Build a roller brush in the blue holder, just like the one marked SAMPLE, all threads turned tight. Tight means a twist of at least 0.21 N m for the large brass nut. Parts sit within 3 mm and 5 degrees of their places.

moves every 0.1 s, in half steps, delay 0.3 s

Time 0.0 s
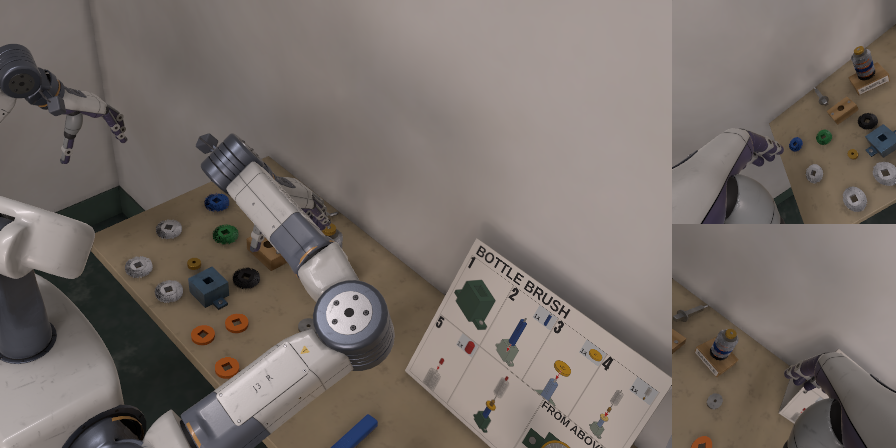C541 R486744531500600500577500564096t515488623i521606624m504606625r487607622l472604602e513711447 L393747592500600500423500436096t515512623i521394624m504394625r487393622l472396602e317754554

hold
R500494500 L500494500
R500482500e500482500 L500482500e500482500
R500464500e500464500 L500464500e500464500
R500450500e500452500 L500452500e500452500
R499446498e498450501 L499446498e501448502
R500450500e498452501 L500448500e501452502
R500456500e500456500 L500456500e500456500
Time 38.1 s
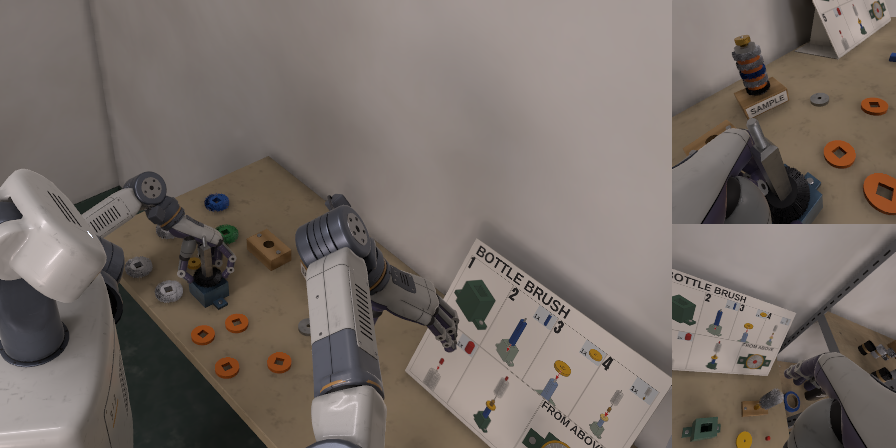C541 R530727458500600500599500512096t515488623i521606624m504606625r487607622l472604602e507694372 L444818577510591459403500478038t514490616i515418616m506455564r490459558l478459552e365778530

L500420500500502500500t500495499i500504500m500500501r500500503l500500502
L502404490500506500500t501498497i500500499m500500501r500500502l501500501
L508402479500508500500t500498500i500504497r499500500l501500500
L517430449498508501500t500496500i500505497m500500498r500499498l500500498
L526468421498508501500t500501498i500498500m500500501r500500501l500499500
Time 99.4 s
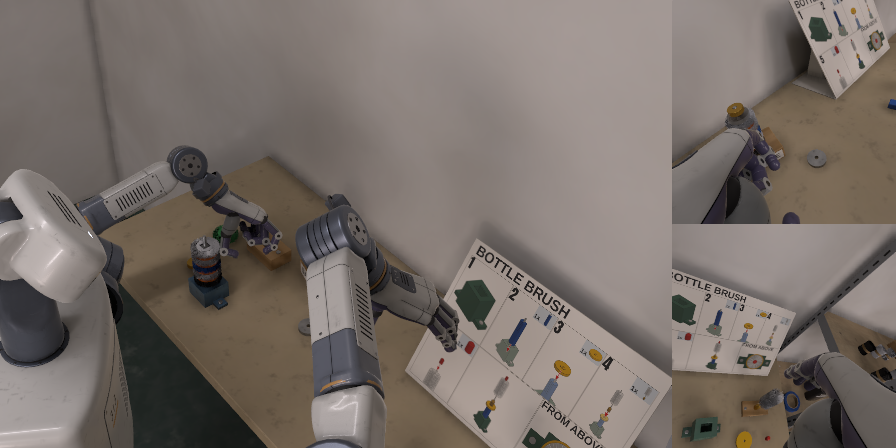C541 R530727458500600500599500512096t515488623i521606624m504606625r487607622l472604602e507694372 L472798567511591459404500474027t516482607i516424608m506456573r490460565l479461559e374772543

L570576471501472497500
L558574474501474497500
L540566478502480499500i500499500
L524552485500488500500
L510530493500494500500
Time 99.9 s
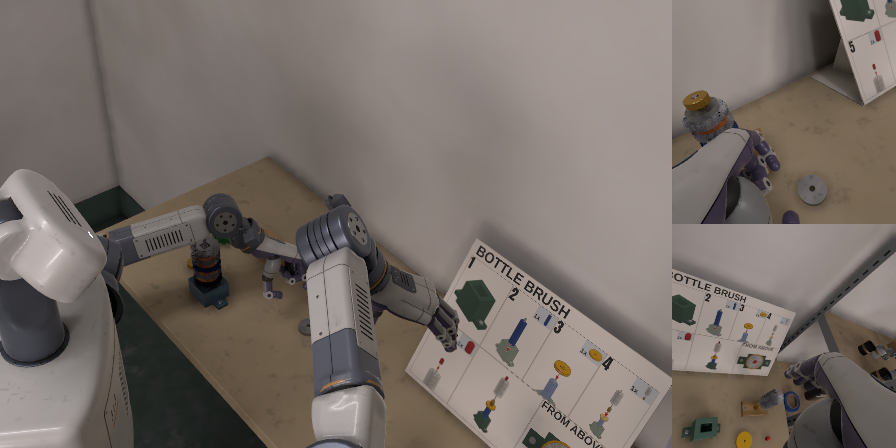C541 R530727458500600500599500512096t515488623i521606624m504606625r487607622l472604602e507694372 L490815560520591462412500453028t516483607i516423608m506456574r490460566l479461560e380779541

L504512498
L500502500
hold
L501502497
L503510492
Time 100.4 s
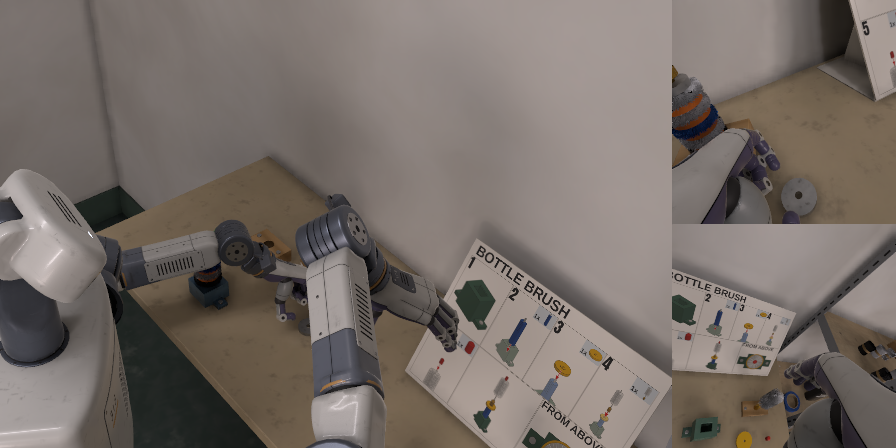C541 R530727458500600500599500512096t515488623i521606624m504606625r487607622l472604602e507694372 L495824557523591464415500447029t516483607i516423608m506456574r490460566l479461560e384785537

L507520486
L509528485
L508530488
L504524494
L501516497t500495499i500506500
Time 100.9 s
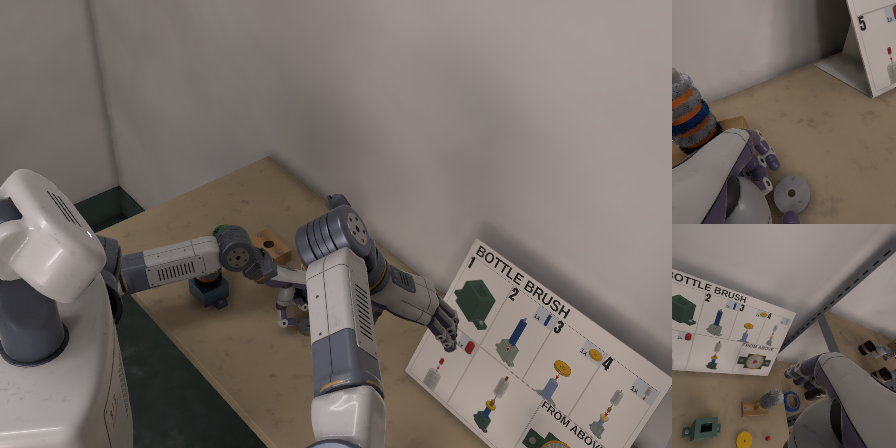C541 R530727458500600500599500512096t515488623i521606624m504606625r487607622l472604602e507694372 L496827555523591464415500447029t516483607i516423608m506456574r490460566l479461560e385787536

L500508500t501487499i501512500
L500504500i501512500
Lt500495501i500501500
Lt499500499i500503498m500500499l500500499
Lt500497498i501506497m500500497r500500497l500500497
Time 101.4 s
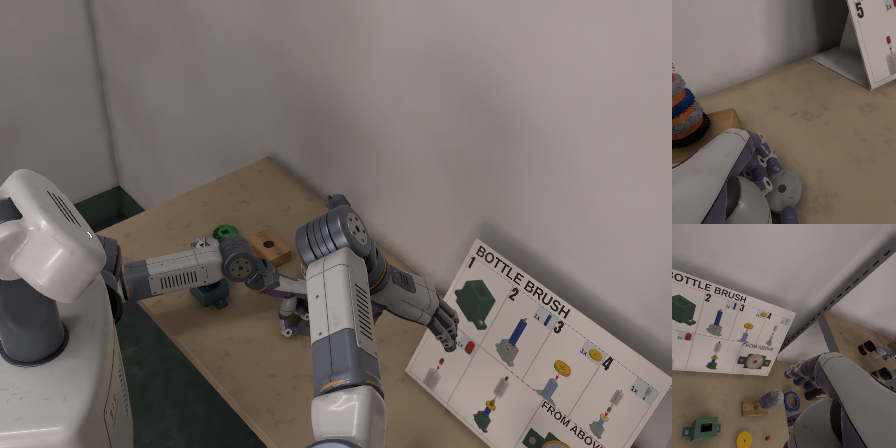C541 R530727458500600500599500512096t515488623i521606624m504606625r487607622l472604602e507694372 L497831554523591464415500447021t517478607i517428608m506456574r490460566l479461560e386788534

Lt500496497i502509496l501500497
L500500500t500495498i501508497m500500497r500500497
L499486498t500492498i502509497m500500497r500500497l501499498
L497468499m500500497l500500498
L487446506m500500497r500500497l500500498
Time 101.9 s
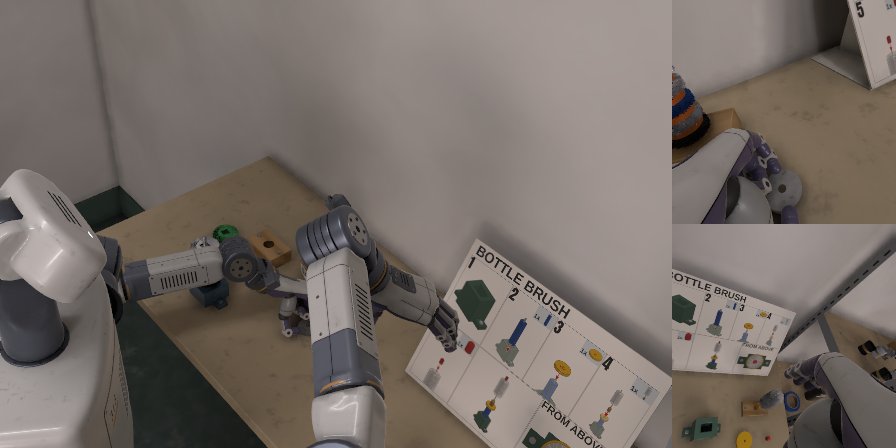C541 R530727458500600500599500512096t515488623i521606624m504606625r487607622l472604602e507694372 L497831554523591464415500447021t517479606i517428607m506456572r490460563l479460557e386789534

L473430512t500493498i501508498m500500497r500500497l500500498
L454418520m500500497l500499498
L435416527t500492497i501509497m500500497r500499497l500499498
L423422533m500500497l500499498
L417430535m500499498l500499498
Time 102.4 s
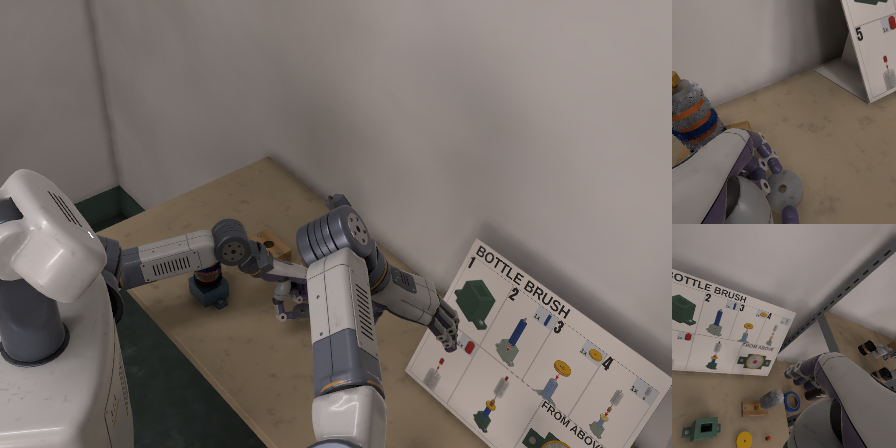C541 R530727458500600500599500512096t515488623i521606624m504606625r487607622l472604602e507694372 L491817556523591465416500446021t517479607i517429608m506456566r490460559l479460554e381783537

L412436539m500499498r499499499
L409440541
L406446540
L404452541r500498499
L407460542
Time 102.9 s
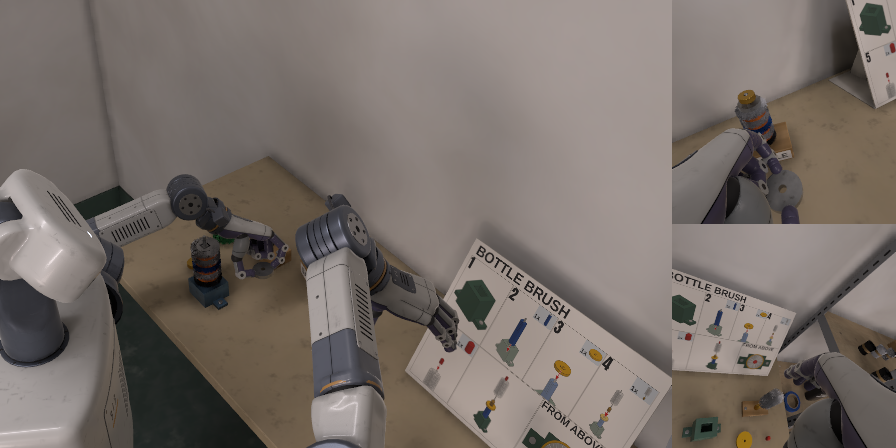C541 R530727458500600500599500512096t515488623i521606624m504606625r487607622l472604602e507694372 L469798566523591465416501446022t517479607i517429608m506455563r490459556l478458551e366774534

L416468538
L434484529
L454496520e495508485
L476502511e502512490
hold
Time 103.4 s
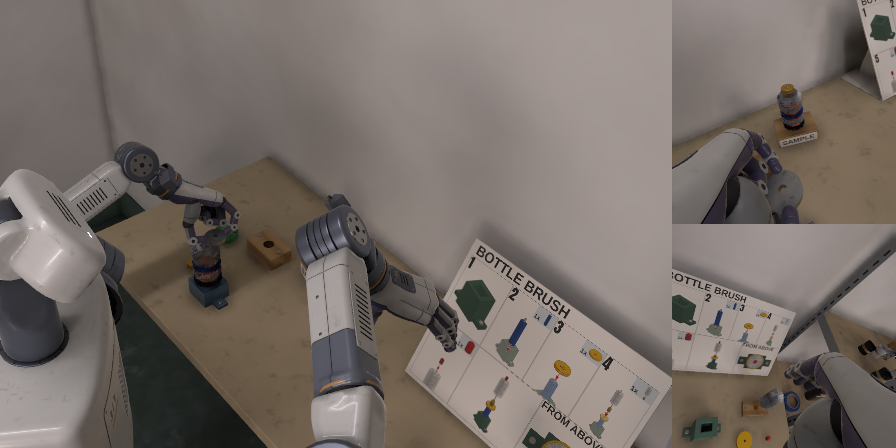C541 R530727458500600500599500512096t515488623i521606624m504606625r487607622l472604602e507694372 L447789576523591465416501446022t517479607i517429608m506455563r490457556l478458551e357771528

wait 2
L500500500
L501504502
L501506502
L501508502
L500510500
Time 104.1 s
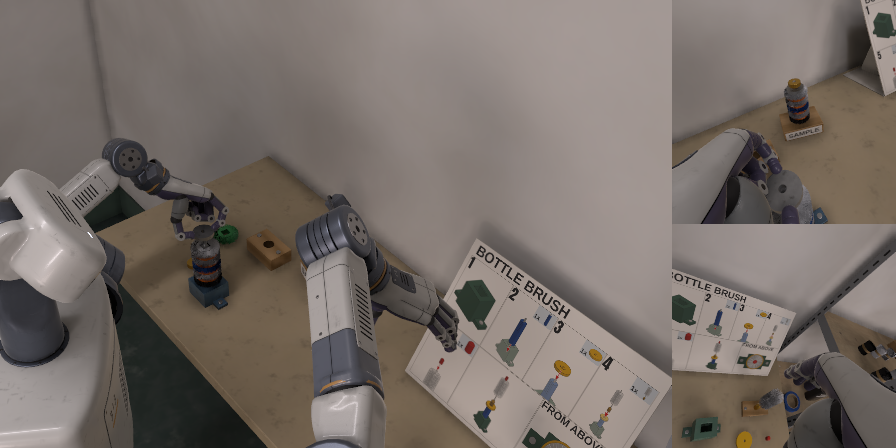C541 R530727458500600500599500512096t515488623i521606624m504606625r487607622l472604602e507694372 L444789577523591464415500447022t517479607i517429608m506455563r490457556l478458551e357772527

L500510500
L500510500
L500510500
L500510500
L500510500
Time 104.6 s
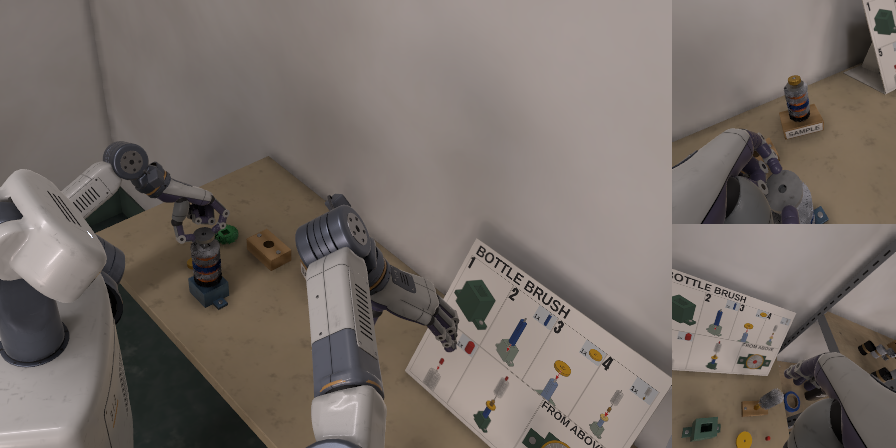C541 R530727458500600500599500512096t515488623i521606624m504606625r487607622l472604602e507694372 L444791577523591464415500447022t517479607i517429608m506455563r490457556l478458551e358773527

L500510500
L500510500
L500510500
L500510500
L500508500t500496499i501505499
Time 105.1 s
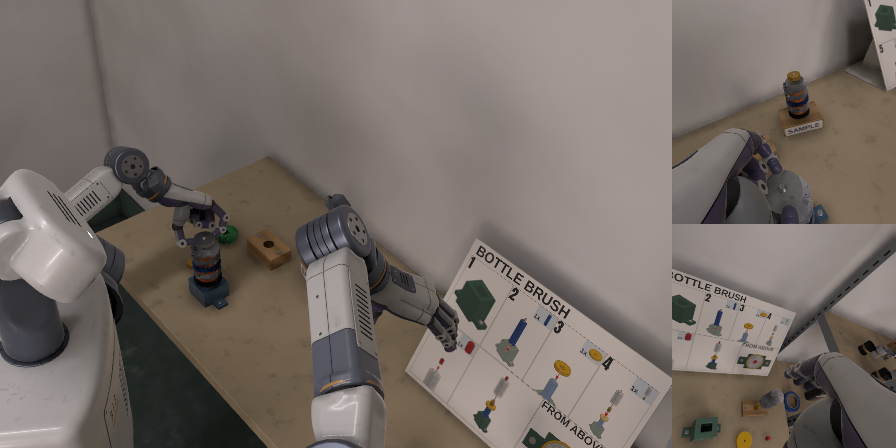C541 R530727458500600500599500512096t515488623i521606624m504606625r487607622l472604602e507694372 L444794577523591464415500447022t517479607i517429608m506455563r490457556l478458551e358774526

Lt500501500i500501500
L500498500t500502500i500498500
Lt499504500i499496500
Lt498505500i499494499m500501503r500501502l500501501
Lt499503500m500501506r500504503l501503503
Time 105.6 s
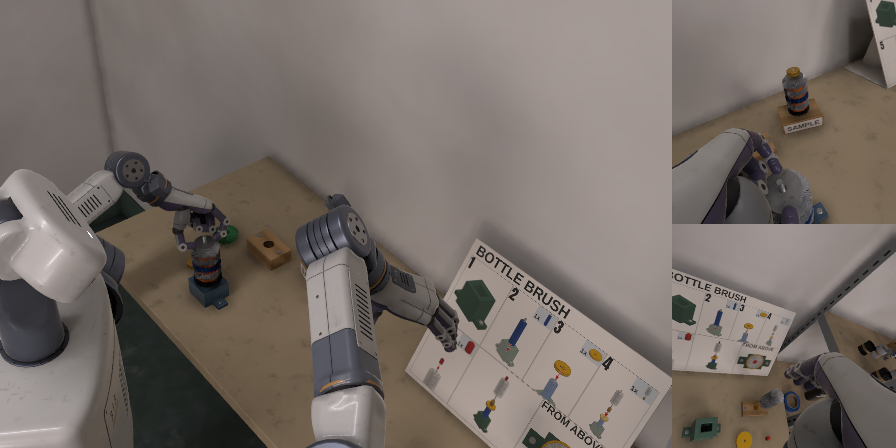C541 R530727458500600500599500512096t515488623i521606624m504606625r487607622l472604602e507694372 L444797577523591464415500447022t517479607i517428608m506455563r490457556l478458551e358774525

Lm500500507r500501505l501502505
L499494503m500500506r500501504l500501503
L497480503m500500505r500499505l500500502
L491482515503500501500i500501500m500500504r500501505l500500502
L484504527504500505500
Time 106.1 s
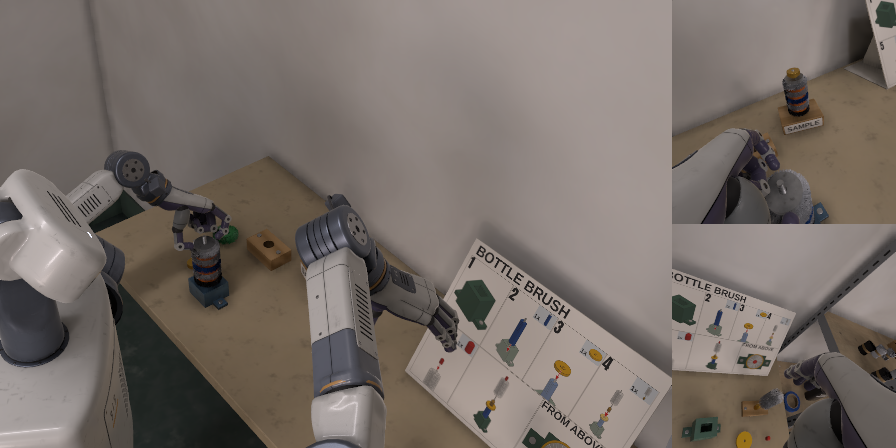C541 R530727458500600500599500512096t515488623i521606624m504606625r487607622l472604602e507694372 L444796577523591464415500447029t516484607i516422607m506456568r490460559l479461554e358774525

L479532540510500509500r500500502
L476556548521500513500r500500501l500500502
L475572551527500516500t500499500i500501500l501500502
L473578547529500520500t500496499i500503499m500500499r500500499
L476576544531500519500t500498500i500501500m500500501r500500501
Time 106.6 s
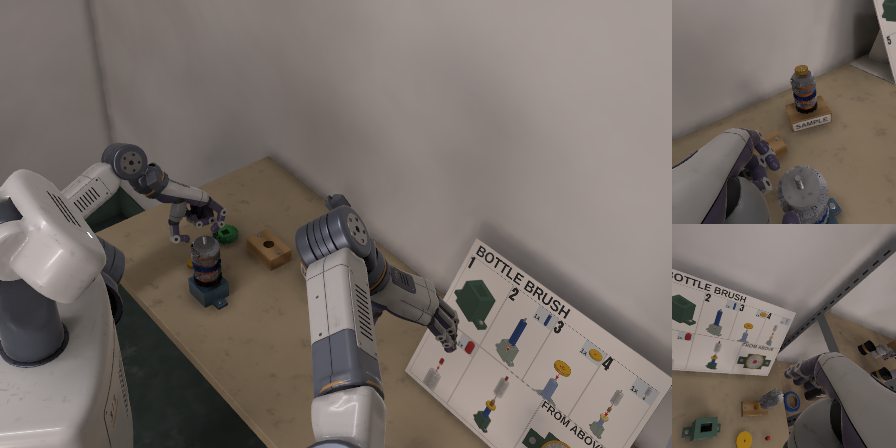C541 R530727458500600500599500512096t515488623i521606624m504606625r487607622l472604602e507694372 L441796583520593468415500447029t516484607i516423607m506456574r490460565l478461557e358773527

L478570538531500519500t500496499i500504499m500500499r500500499
L483560532526500515500t500498500i500503501m500500501r500500501l500500501
L487548521517500510500i500502500r499500500
L492534512i500501501r500500501
L498516505t500499500i500502500m500500499r500500499l500500499
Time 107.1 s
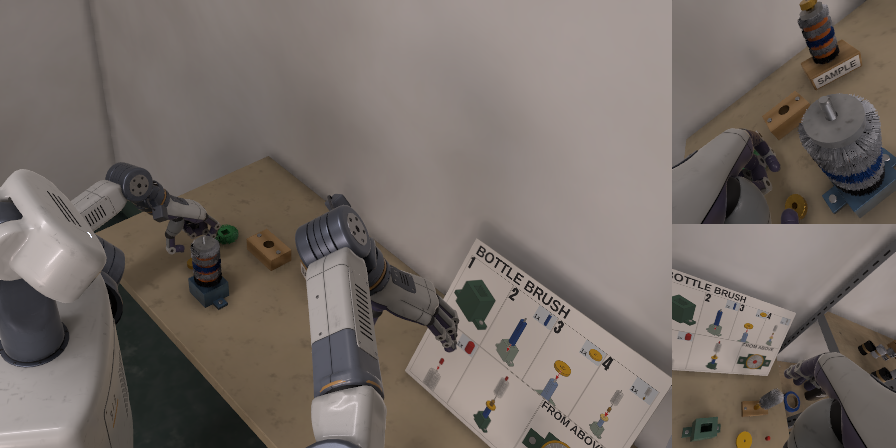C541 R530727458500600500599500512096t515488623i521606624m504606625r487607622l472604602e507694372 L434816596504600492415500447025t516481606i516425607m506456574r490460566l479461559e359775526

Lt501500500i500500501m500501500r501500500l500501500
Lr499500500l500501500
Li500499500m500500501r500500501l500500501
L501506497
L503520497
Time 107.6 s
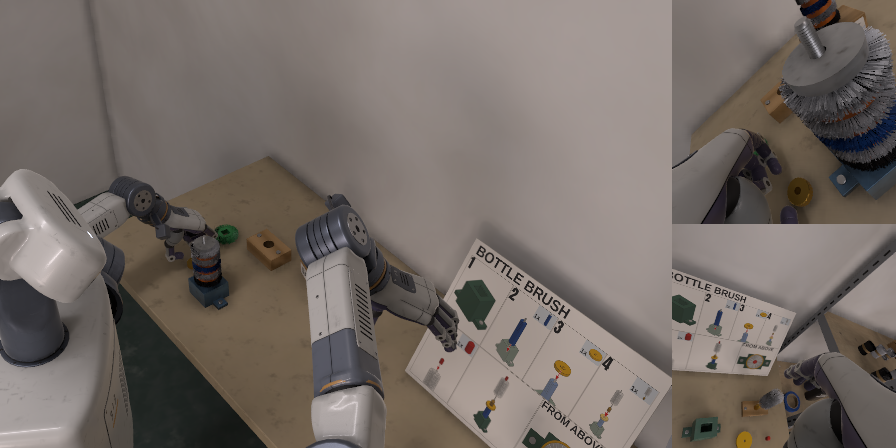C541 R530727458500600500599500512096t515488623i521606624m504606625r487607622l472604602e507694372 L432823599500600500415500447022t517479606i517428608m506457574r490460566l479462560e360777525

L502530495
L502532495
L501526497
L502518499
L500512500t500495500i500505500
L500506500501498502500
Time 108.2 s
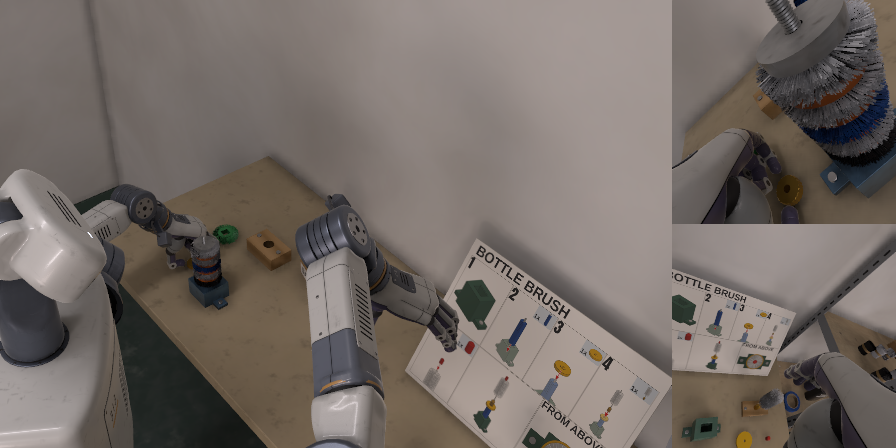C541 R530727458500600500599500512096t515488623i521606624m504606625r487607622l472604602e507694372 L433828598500600500415500447022t517479606i517428608m506456575r490460567l478461560e361778524

Li500505500
L502500499500500500500i500505500
Lt500499500i500505500
Lt500502500i500501500
Lt500499499i500502498m500500498r500500498l500500499
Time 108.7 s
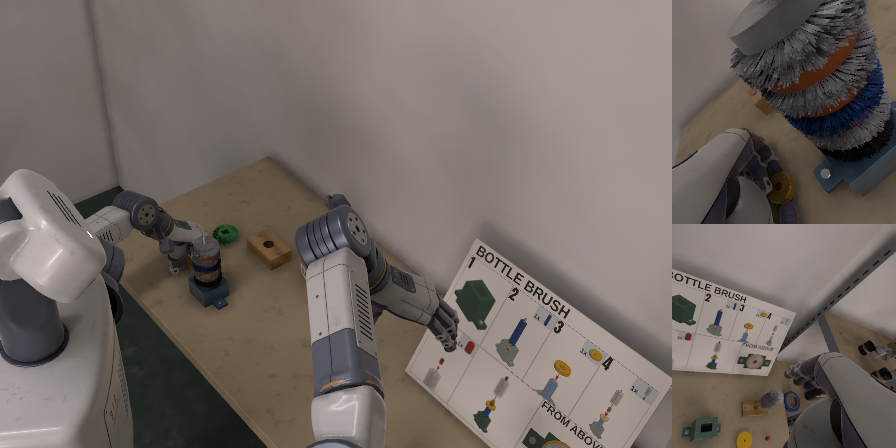C541 R530727458500600500599500512096t515488623i521606624m504606625r487607622l472604602e507694372 L433831598499600500416500446016t517475606i517432608m506456575r490460567l478461560e361779523

R500498500 L498498501t501496498i501504497m500500497r500500497l501500497
R500490500e500490500 L498490501t501495498m500500497e498486501
R500478500e500478500 L500478500t501495498i501506498m500500497r500500497l501499497e498474501
R500466500e500466500 L502466499t500495499m500500497r500500497l501500497e500464500
R500458500e500458500 L500458500m500500497r500500497e500460500
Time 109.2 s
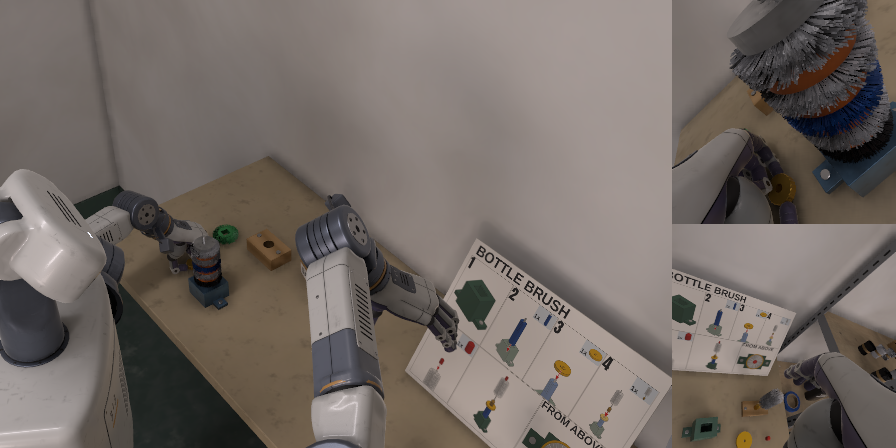C541 R530727458500600500599500512096t515488623i521606624m504606625r487607622l472604602e507693372 L433831598500600500416500446013t517474606i518435607m506456572r490460564l479461558e361778523

R500448500e498452501 L500448500i501507498m500500497r500500497l500500498e498454501
R500448500e498452501 L500446500m500500497r500500497l500500498e498454501
R500448500e498452501 L500448500e498454501
R500458500e500458500 L500458500m500500497r500499497l500499498e500458500
R500460500e500460500 L500460500e500458500
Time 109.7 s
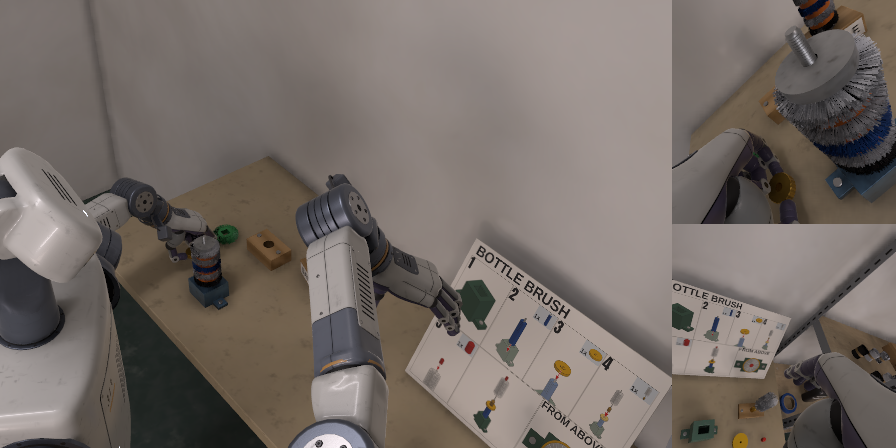C541 R530717458500600500599500512096t515488623i521606624m504606625r487607622l472604602e507685373 L433822598500600500416500446012t517473606i517435607m506456568r491460561l479461555e361770523

R500458500e500458500 L500456500e500456500
R500456500e500458500 L500456500m500499498r499499499l500499499e500456500
R499460498e500458500 L500458500e500458500
R500460500e500458500 L500458500e500458500
R500458500e500458500 L500458500r500498499l500499499e500458500
